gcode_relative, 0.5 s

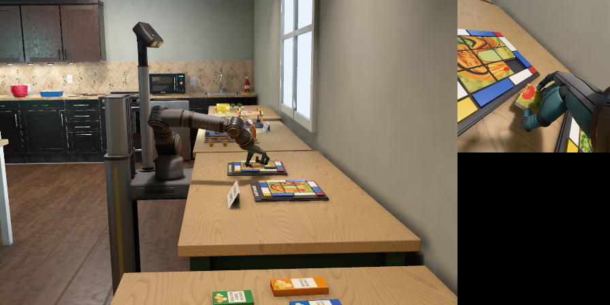R 443 -229 48, -5 22 -97, 98 21 0, 28, tips 13 13 91, 13 68 91, 5 37 53. Base. Camera 259 -2117 476, 4 98 -19, 100 -4 -1

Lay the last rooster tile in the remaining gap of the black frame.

G91 G1 X32.8 Y46.3 Z-0.6 A-3.2 B-1.1 C34.9 S12.6
